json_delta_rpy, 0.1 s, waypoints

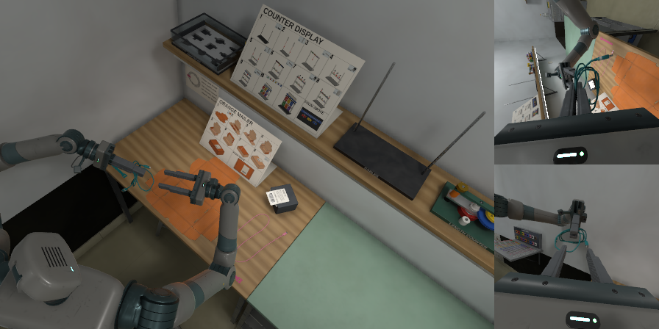R 539 -92 1223, 1 100 0, 100 -1 0, 51. L 526 -11 1256, -1 -93 -38, 0 38 -93, 5. Base. Camera -69 -414 2308, 57 2 -82, 20 -97 11

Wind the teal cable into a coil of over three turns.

{"right": {"position": {"x": 0.0, "y": -0.5, "z": 0.0}, "rotation": {"roll": 0.1, "pitch": -0.3, "yaw": -0.2}}, "left": {"position": {"x": 0.0, "y": -0.5, "z": 0.0}, "rotation": {"roll": 0.2, "pitch": -0.3, "yaw": 0.5}, "grip": 0.00}, "base": {"forward": 0.0, "left": 0.0, "turn_left": 1.4}}
